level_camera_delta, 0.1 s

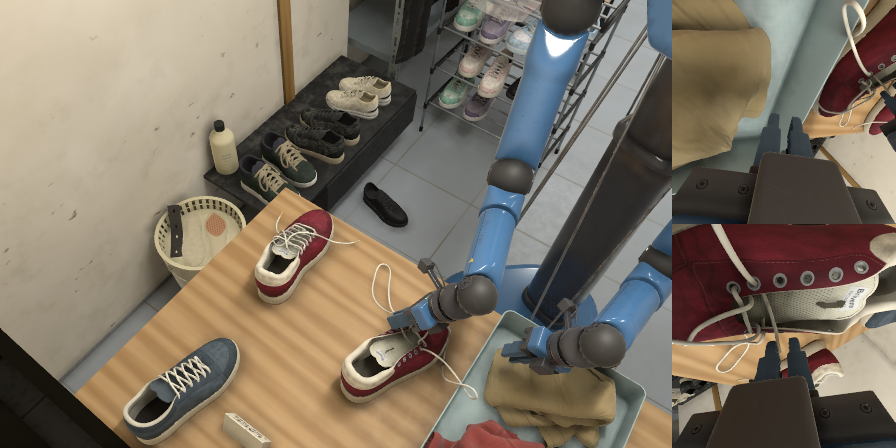R 153 1133 572, -58 80 17, -67 -34 -66, 13. L 386 1130 495, -44 85 30, -79 -52 33, 13. Base. Camera 2039, 1 81 59, 100 -2 0

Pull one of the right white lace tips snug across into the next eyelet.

R511504487494494489500 L500500500 B500500500
